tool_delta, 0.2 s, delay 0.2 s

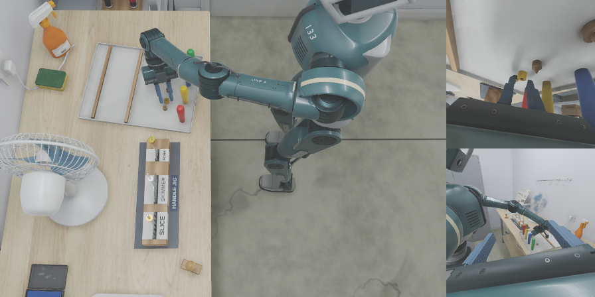R 165 952 1005, -43 7 -90, -88 -27 40, 110. L -158 1302 622, 16 79 -59, 96 2 28, 25. Base. Camera 2235, 3 95 32, 100 -3 0

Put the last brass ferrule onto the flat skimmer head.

L507500508500500500500 B500500500
